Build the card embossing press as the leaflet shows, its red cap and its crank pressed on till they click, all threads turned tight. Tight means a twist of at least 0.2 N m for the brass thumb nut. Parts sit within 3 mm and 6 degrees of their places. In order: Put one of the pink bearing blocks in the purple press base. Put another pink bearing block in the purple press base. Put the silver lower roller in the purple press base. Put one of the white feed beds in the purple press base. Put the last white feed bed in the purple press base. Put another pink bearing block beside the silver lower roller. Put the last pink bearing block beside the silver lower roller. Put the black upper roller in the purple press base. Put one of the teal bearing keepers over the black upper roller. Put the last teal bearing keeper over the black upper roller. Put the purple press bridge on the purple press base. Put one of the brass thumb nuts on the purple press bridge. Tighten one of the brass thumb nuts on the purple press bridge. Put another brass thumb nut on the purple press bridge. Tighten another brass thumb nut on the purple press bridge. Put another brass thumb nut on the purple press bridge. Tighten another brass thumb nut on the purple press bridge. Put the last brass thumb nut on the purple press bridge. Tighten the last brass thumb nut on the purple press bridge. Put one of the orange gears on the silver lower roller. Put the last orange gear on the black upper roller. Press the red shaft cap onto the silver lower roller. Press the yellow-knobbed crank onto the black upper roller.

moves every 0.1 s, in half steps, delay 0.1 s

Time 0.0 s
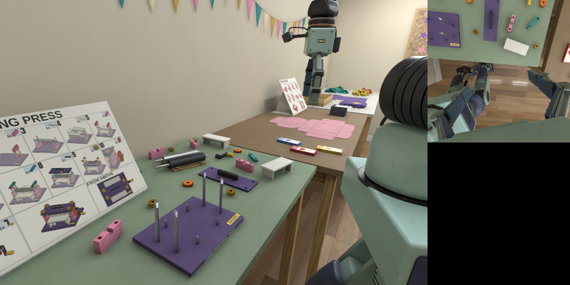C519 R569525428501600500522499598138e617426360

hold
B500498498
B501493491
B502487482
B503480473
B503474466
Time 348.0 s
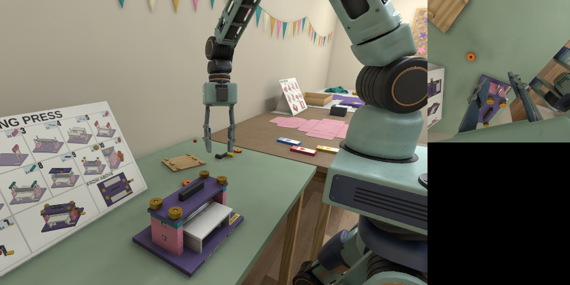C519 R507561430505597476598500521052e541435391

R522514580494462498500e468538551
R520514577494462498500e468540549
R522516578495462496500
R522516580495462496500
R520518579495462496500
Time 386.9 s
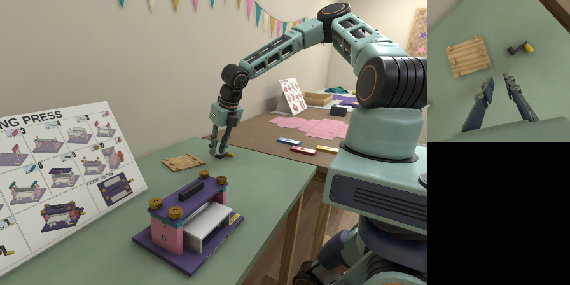C519 R506579467485596525586500551029e591470465

R508494534491536495500
R508494534490538497500
R508494534492538498500e498514506
R511496533492538498500e500514506
R509498532490536499500
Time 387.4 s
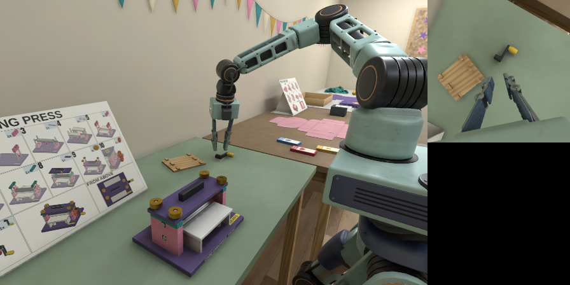C519 R509578477497598519599500514029e590472466

R510500535490538499500
R510500535492536500500
R509500532491536501500
R511502533491538501500
R510504535491538503500
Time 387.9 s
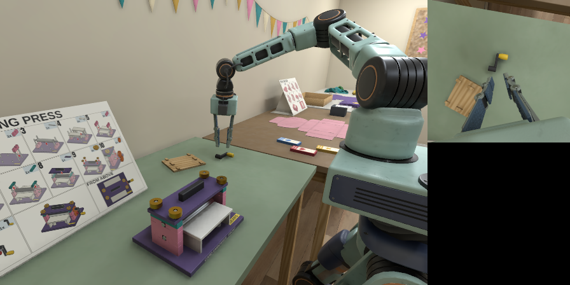C519 R511578485502599511599500483029e590474467

R508504534491536503500
R511506533491536503500
R510508530493534504500
R506510527494530505500
R502508520495522503500
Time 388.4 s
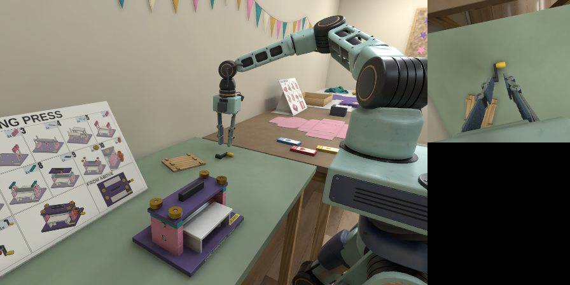C519 R514579494501600502587500451029e592478469

R501506511498514501500
hold
R499500502500502500500
hold
hold
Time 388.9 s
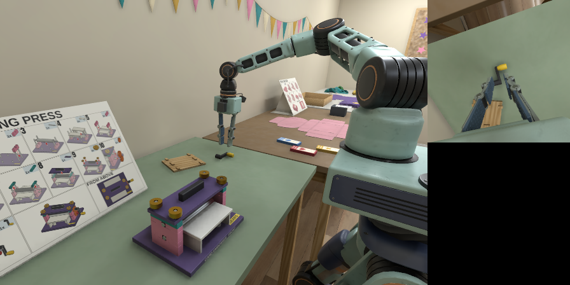C519 R514580496500600500583500444029e592480469

hold
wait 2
R498508499
R497516497e501514504
R495522494500502500500
R495524494500504500500
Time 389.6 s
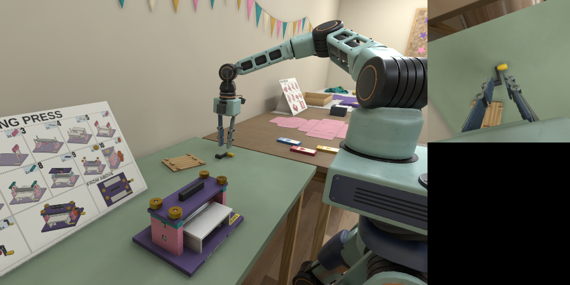C519 R514583495500600500583500444029e591482470

R495534496
R496540499
R498536499
R500528500500500500471
R500516500
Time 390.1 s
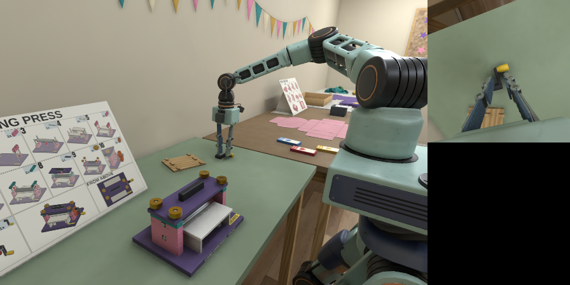C519 R513592495500600500582499442029e589486471

R500506500
hold
R500500500
hold
hold
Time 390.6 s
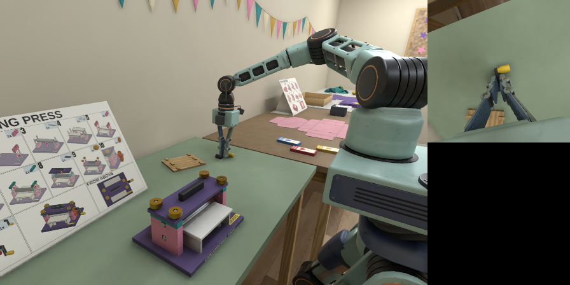C519 R513593495500600500582500442007e589487471

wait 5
R500482500
R499466496500498500500
R500458479500488500500
R500464458500476500500
R498470445500466500500
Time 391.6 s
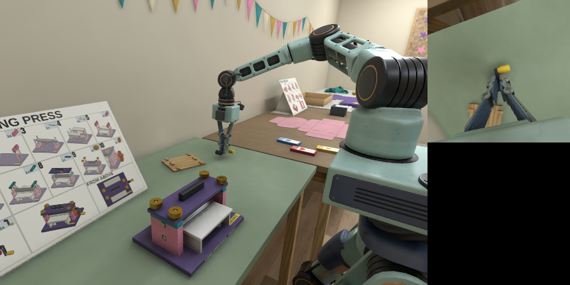C519 R513587493500600500584500445007e590484470

R498478437500462500500
R498482437500462500500
R497482434498462499500e506490495
R499484435498462499500e503492497
R499486435498462499500e501490496
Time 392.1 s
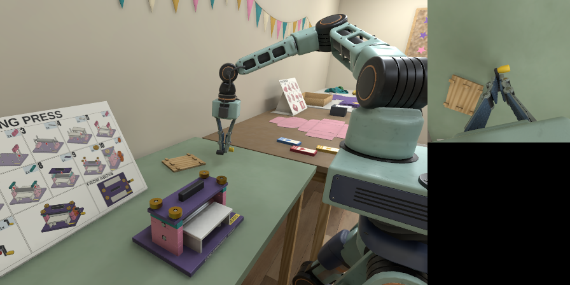C519 R512581477499600501597501476007e593477468

R500484433498462499500e497488495
R499486435501462498500e495490496
R500486433500460500500
R500488433498460499500
R500488433498462499500
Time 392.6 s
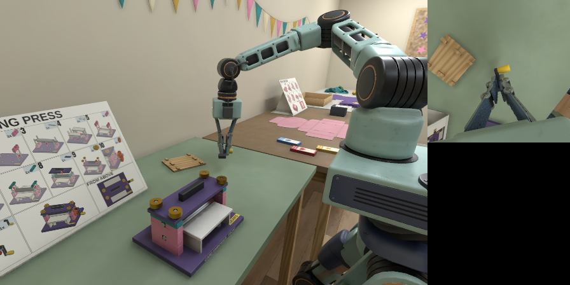C519 R512577459500600501599500512007e593474467

R500490433500462500500
R498492432500462500500
R496496432498462499500
R497498434499462498500
R498500432498462499500e473506500
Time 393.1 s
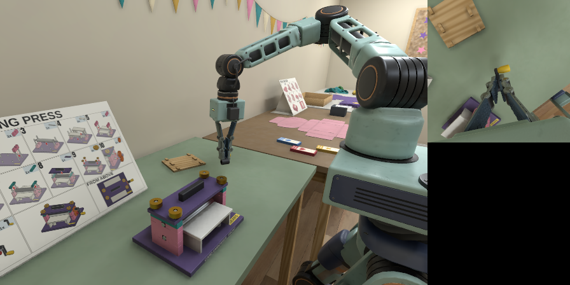C519 R511574441500600500589500546007e588471466

R496500432500462500500e469506499
R497502434500462500500e467508498
R496504432498462499500
R496506438498464499500
R496510453500472500500
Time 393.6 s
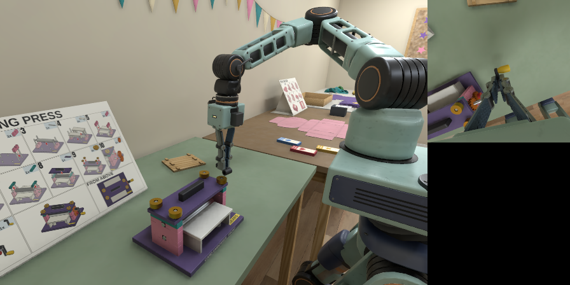C519 R510575422500600500566500575007e579473465

R494510471500482500500
R496508484498490499500
hold
R500500500
hold
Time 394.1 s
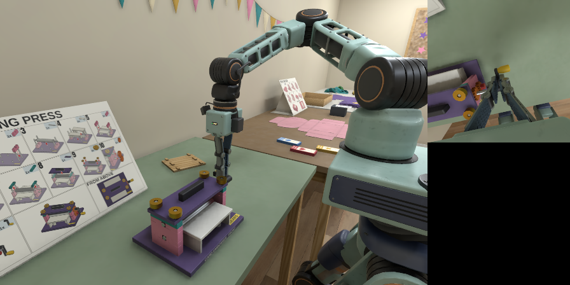C519 R509577415501600500554500584007e573474464

hold
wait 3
R495500494
R491500489
R488500484502500501500
R489498482
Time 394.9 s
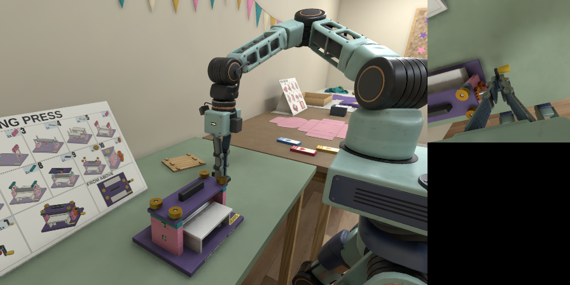C519 R507576413500600500554500584007e571474463

R489498482
R490500486
hold
hold
hold
hold
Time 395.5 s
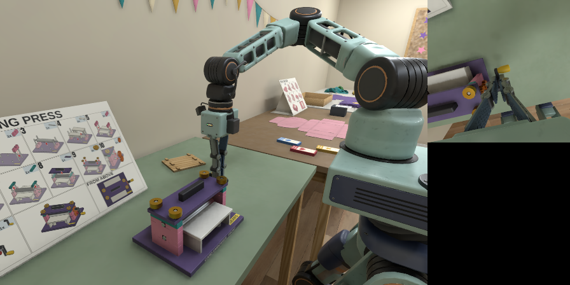C519 R506576411501600501553499585007e567473462

hold
hold
R495500494
hold
R497498495
Re501504502
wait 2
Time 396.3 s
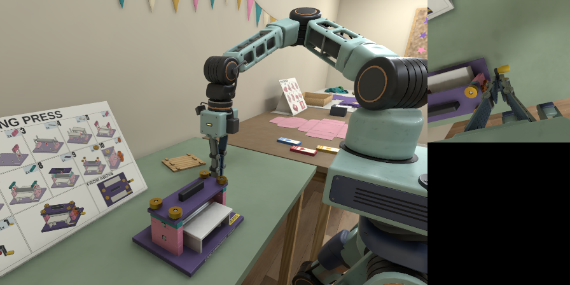C519 R505576410500600500554500584007e567473462

hold
R494500492
R489500482
R487500479
R489500482
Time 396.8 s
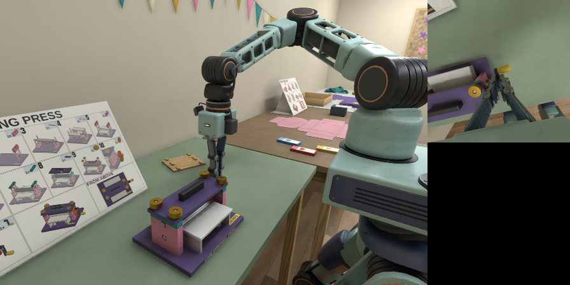C519 R504576408500600501554499584007e565474462

R490500484
R491500487
R493500488
R493500488
hold
hold
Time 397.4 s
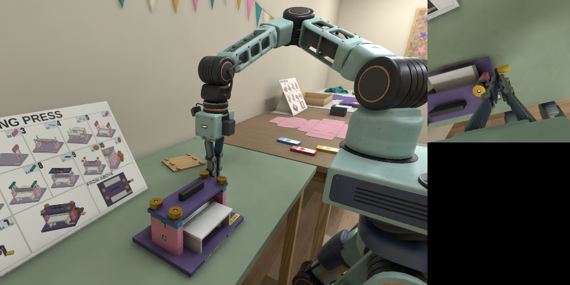C519 R503576406501600502554498584007e562473460

R495500490
R497500495
R500500500
R505500506
R506500508
R506500508
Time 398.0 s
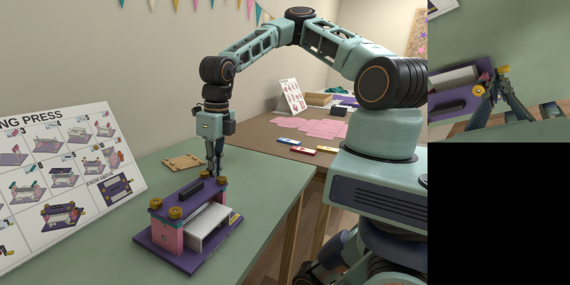C519 R503576407500600501554499584007e563473461

hold
hold
R501500502e498506501
R500500500
R499500498
hold
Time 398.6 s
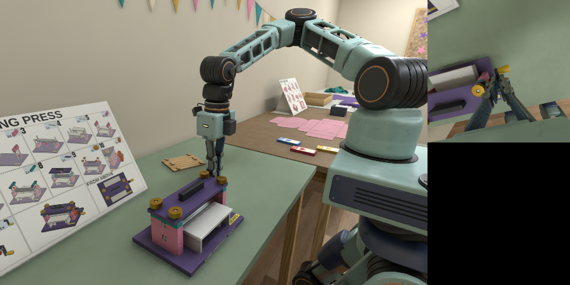C519 R503576407500600500554500584007e564474461

hold
R501500502500500500510
R503500503500500500509
hold
R499500502
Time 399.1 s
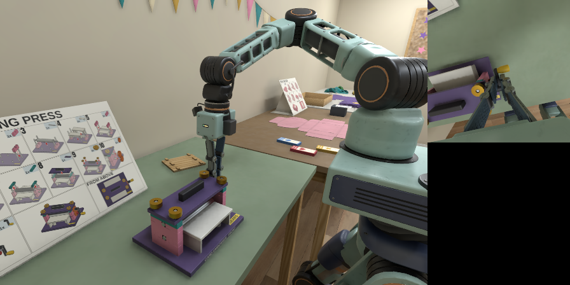C519 R503576407500600500554500584016e564474461

hold
hold
hold
hold
R500488500
R499474502
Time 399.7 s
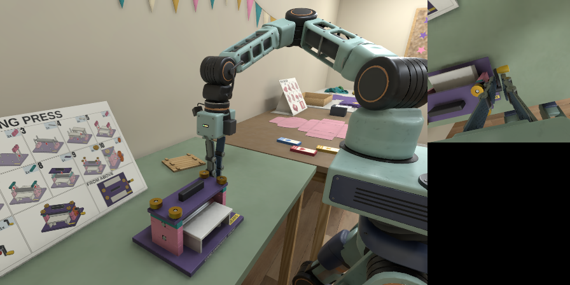C519 R503576407500600500554500584016e564474461

R493466515
R487470529
R481488542
R482508545
R486528531e502526513
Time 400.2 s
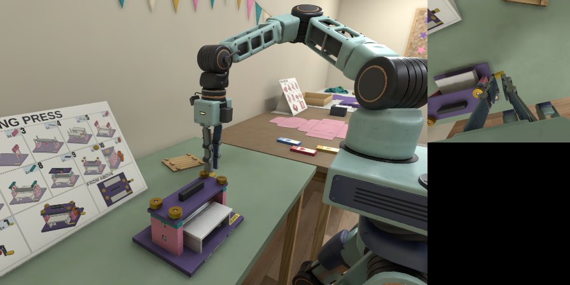C519 R501570414500600500554500584016e568472462

R494538513
R502544499
R509544492
R516538490
R518532489
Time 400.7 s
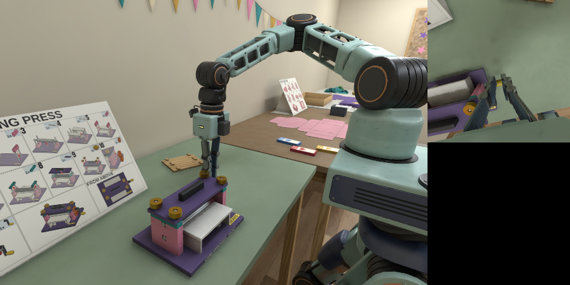C519 R501580416500600500554500584016e566478464

R521524487
R519518487
R518512489
R517510491
R513506491
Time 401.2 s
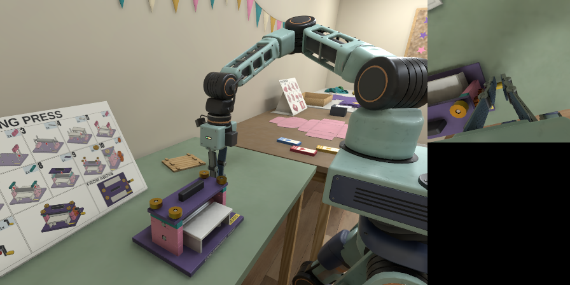C519 R506586413500600500554500584016e566479464

R510504495e506508506
R505502497e501508502
hold
hold
R497496503
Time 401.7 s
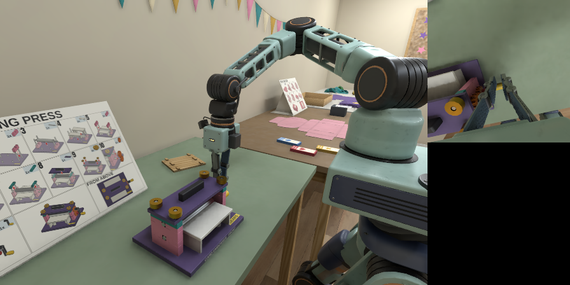C519 R507587412500600500554500584016e566480465

R496488507500500500540
R498474512500500500540
R501456517500500500540
R507436519500500500540
R511418520500500500540e549462496
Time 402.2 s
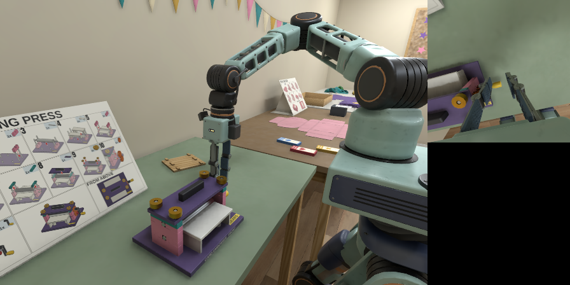C519 R507579415500600500554500584047e570476464

R516404517e556460494
R520402517
R519410514
R515428511
R510450507
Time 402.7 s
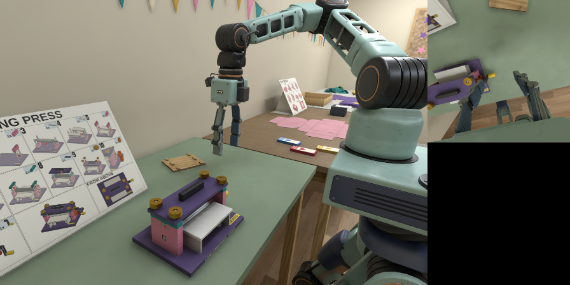C519 R512553419499600500554500584080e586464461

R507470504
R503486503
hold
hold
hold
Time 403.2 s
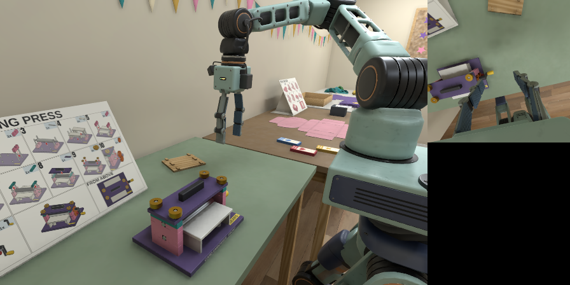C519 R513549420500600500554500584080e588462461

hold
hold
hold
hold
hold
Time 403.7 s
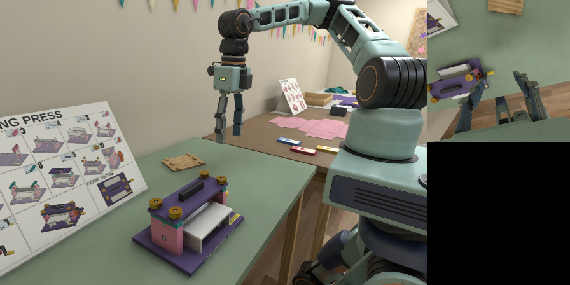C519 R513549420500600500554500584080e588462461

done
